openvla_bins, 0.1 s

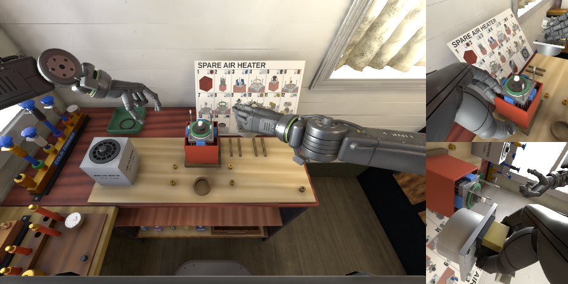R 111 -74 518, -4 -47 88, -100 3 -3, 34, tips 18 18 106, 19 64 108, 4 63 105, -11 92 101, -24 88 86. L -173 -78 502, 41 75 51, -57 65 -50, 44, tips 12 -11 105, 20 -68 105, 6 -67 105, -9 -33 56, -18 -33 50. Base. Head 0 53. Camera 1431, 0 -60 -80

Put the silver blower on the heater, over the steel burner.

112 122 128 128 129 129 60 128 128 128 128 128 128 128 128 128 128 128 128 128 128 128 128 128 128 128 128 128 139 128 128 128 128 128 128 128 128 128 128 128 128 128 128 128 128 128 128 128 128
